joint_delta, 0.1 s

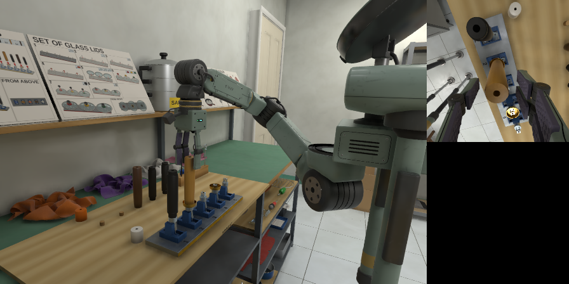R joints 46 115 -62 108 -56 106 1, 595 110 228, 0 0 -100, 95 -30 0, 56. Torso joints 619. Base. Camera 190 706 427, 47 -86 -19, -87 -49 3

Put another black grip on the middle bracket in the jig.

R493522518461519526490500 B500500500
